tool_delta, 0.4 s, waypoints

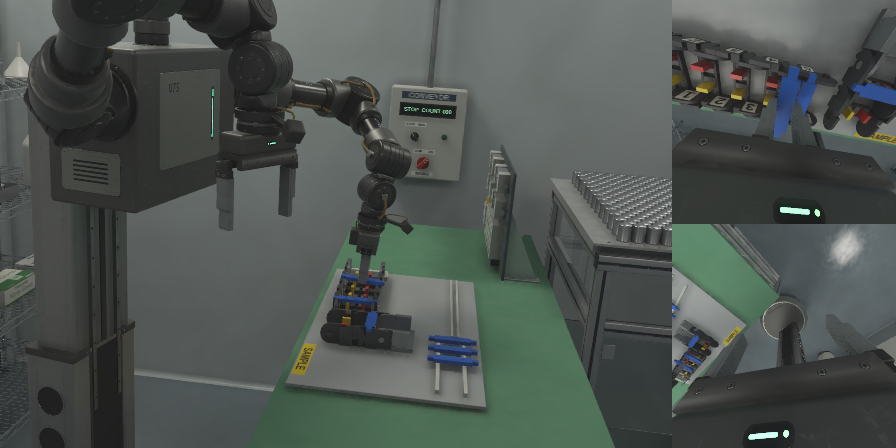R -98 278 1071, 1 100 0, -63 0 -78, 110. L 99 584 1719, -8 100 1, -13 0 -99, 21. Base. Camera 687, 2 26 97, 100 -6 0

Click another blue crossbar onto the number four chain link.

R501500500 L489477526500500500479 B501500500
